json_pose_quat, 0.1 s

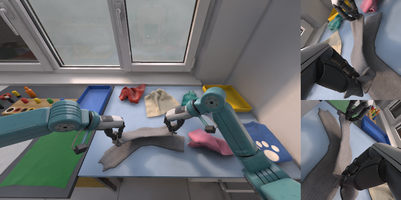R 493 -99 788, 0 0 -100, 29 96 0, 0, tips 17 39 125, 23 52 126, 5 52 125. L 456 138 789, 0 0 -100, -60 80 0, 1, tips 14 -34 126, 20 -50 125, 4 -50 126. Base. Head 0 43. Camera 218 0 1219, 73 0 -68, 0 -100 0
{"right": {"position": [0.493, -0.099, 0.788], "rotation": [0.000, 0.147, 0.989, -0.001], "gripper": 0.000, "thumb": [0.017, 0.039, 0.125], "index": [0.023, 0.052, 0.126], "middle": [0.005, 0.052, 0.125]}, "left": {"position": [0.456, 0.138, 0.789], "rotation": [0.000, 0.316, -0.949, 0.001], "gripper": 0.001, "thumb": [0.014, -0.034, 0.126], "index": [0.020, -0.050, 0.125], "middle": [0.004, -0.050, 0.126]}, "base": [0.000, 0.000, 0.000], "head": [0.001, 0.749]}

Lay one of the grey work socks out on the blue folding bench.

{"right": {"position": [0.482, -0.099, 0.776], "rotation": [0.000, 0.144, 0.990, -0.001], "thumb": [0.019, 0.072, 0.109], "index": [0.018, 0.029, 0.115], "middle": [0.005, 0.042, 0.120]}, "left": {"position": [0.443, 0.138, 0.777], "rotation": [0.000, 0.320, -0.947, 0.001], "gripper": 0.000, "thumb": [0.016, -0.055, 0.120], "index": [0.020, -0.040, 0.121], "middle": [0.004, -0.044, 0.123]}}
